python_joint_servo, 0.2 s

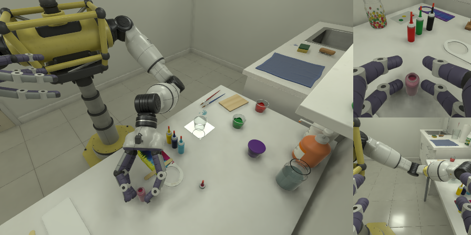R joints 52 44 -21 124 122 -73 64, 482 -113 349, -13 94 -31, 99 14 2, 202, tips 29 -117 235, 29 116 235, -29 116 235, -29 -116 235. L joints 52 18 -43 92 -143 61 -77, 965 21 63, 70 -49 -52, -58 -82 0, 42, tips 29 34 235, 29 -34 235, -29 -33 235, -29 33 235. Torso joints 481. Camera 1241 10 673, -61 37 -70, 53 85 -1
right.servo_j([0.909, 0.763, -0.366, 2.166, 2.125, -1.267, 1.113])
right.gripper.move(0.202)
right.move_thumb(0.029, -0.117, 0.235)
right.move_index(0.029, 0.116, 0.235)
right.move_middle(-0.029, 0.116, 0.235)
right.move_ring(-0.029, -0.116, 0.235)
left.servo_j([0.911, 0.310, -0.743, 1.614, -2.498, 1.062, -1.341])
left.gripper.move(0.042)
left.move_thumb(0.029, 0.034, 0.235)
left.move_index(0.029, -0.034, 0.235)
left.move_middle(-0.029, -0.033, 0.235)
left.move_ring(-0.029, 0.033, 0.235)
torso.move(0.481)

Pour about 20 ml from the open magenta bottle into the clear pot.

left.gripper.move(0.054)
left.move_thumb(0.029, 0.042, 0.236)
left.move_index(0.029, -0.039, 0.236)
left.move_middle(-0.029, -0.030, 0.236)
left.move_ring(-0.029, 0.030, 0.236)
